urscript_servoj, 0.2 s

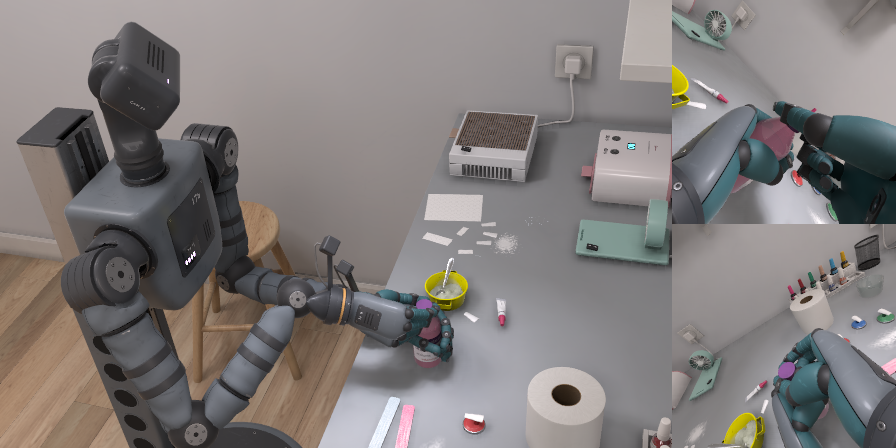R joints 26 15 -46 119 -11 -66 114, 497 49 121, 49 77 -41, 84 -54 0, 0, tips 16 39 123, 16 61 124, 6 44 69, -10 40 61, -21 40 55. L joints -1 -5 -17 102 -24 -14 102, 527 4 69, 66 -75 -8, -75 -66 -7, 0, tips 16 -39 121, 22 -54 122, 5 -44 120, -12 -53 122, -26 -59 108. Torso joints 606. Camera 768 -909 1041, -32 74 -60, 94 32 -11
servoj([0.4504, 0.2558, -0.8076, 2.0733, -0.1893, -1.1491, 1.9875]) # right
rq_move(255) # right
set_thumb([0.016, 0.039, 0.123]) # right
set_index([0.016, 0.061, 0.124]) # right
set_middle([0.006, 0.044, 0.069]) # right
set_ring([-0.010, 0.040, 0.061]) # right
set_little([-0.021, 0.040, 0.055]) # right
servoj([-0.0164, -0.0914, -0.3024, 1.7792, -0.4205, -0.2530, 1.7867]) # left
rq_move(255) # left
set_thumb([0.016, -0.039, 0.121]) # left
set_index([0.022, -0.054, 0.122]) # left
set_middle([0.005, -0.044, 0.120]) # left
set_ring([-0.012, -0.053, 0.122]) # left
set_little([-0.026, -0.059, 0.108]) # left
set_torso([0.606])

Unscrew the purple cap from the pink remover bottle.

servoj([0.4482, 0.2602, -0.8047, 2.0807, -0.1888, -1.1540, 1.9871]) # right
set_thumb([0.021, 0.075, 0.102]) # right
set_index([0.023, 0.025, 0.103]) # right
set_middle([0.006, 0.044, 0.066]) # right
set_ring([-0.010, 0.040, 0.059]) # right
set_little([-0.021, 0.040, 0.053]) # right
servoj([-0.0177, -0.0875, -0.2966, 1.7692, -0.4117, -0.2442, 1.7954]) # left
set_thumb([0.016, -0.068, 0.107]) # left
set_index([0.020, -0.042, 0.118]) # left
set_middle([0.005, -0.044, 0.119]) # left
set_little([-0.026, -0.054, 0.107]) # left
